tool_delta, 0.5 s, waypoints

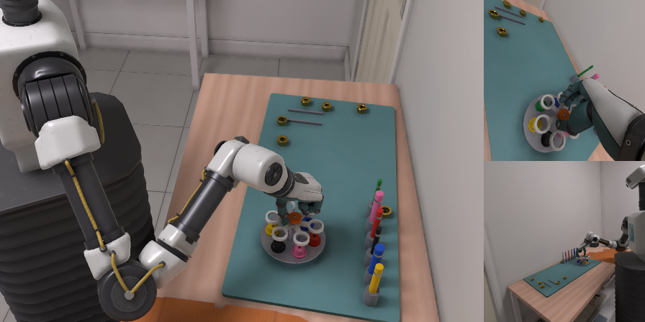R 115 871 755, 1 100 0, 86 0 52, 34, tips 11 19 125, 23 68 125, 6 68 125, -10 40 66, -21 39 60. Base. Camera 970, 0 69 72, 100 0 0

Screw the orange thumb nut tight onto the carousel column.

R489491500500501489490t507509499i500499500m500500500r500500499l500500500 B500500501
